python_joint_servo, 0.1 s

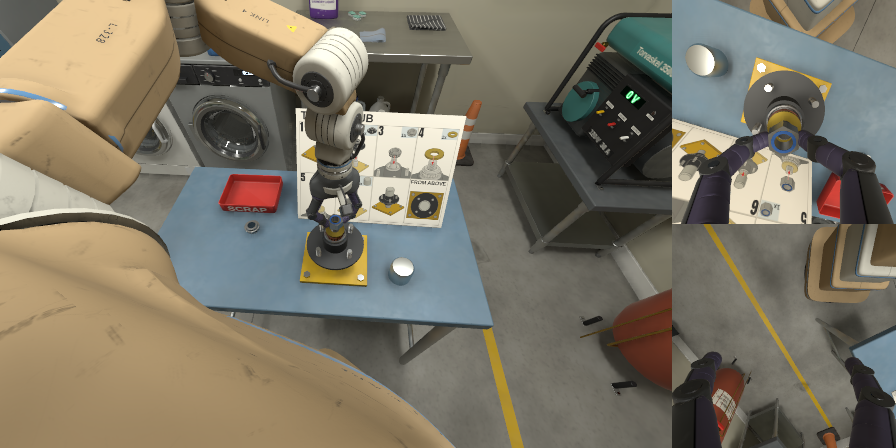R joints -12 131 18 117 -69 35 45, 298 -434 335, 0 0 -100, 0 100 0, 126, tips 0 -74 146, 0 74 147. L joints 106 33 -113 115 -71 6 132, 349 242 174, 0 0 -100, -79 61 0, 23, tips 0 20 145, 0 -20 146. Torso joints 567. Base. Head 36 54. Camera 75 42 629, 48 34 -81, 58 -81 0
right.servo_j([-0.217, 2.290, 0.309, 2.051, -1.210, 0.613, 0.793])
right.gripper.move(0.126)
right.move_thumb(0.000, -0.074, 0.146)
right.move_index(0.000, 0.074, 0.147)
left.servo_j([1.853, 0.584, -1.980, 2.006, -1.243, 0.098, 2.304])
left.gripper.move(0.023)
left.move_thumb(0.000, 0.020, 0.145)
left.move_index(0.000, -0.020, 0.146)
torso.move(0.567)
base.move(0.000, 0.000, 0.000)
head.move(0.622, 0.943)

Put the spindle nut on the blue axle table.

right.servo_j([-0.215, 2.290, 0.309, 2.052, -1.211, 0.614, 0.794])
left.servo_j([1.957, 0.669, -2.037, 2.132, -1.227, 0.130, 2.328])
left.gripper.move(0.009)
left.move_thumb(0.000, -0.005, 0.134)
left.move_index(0.000, 0.016, 0.126)
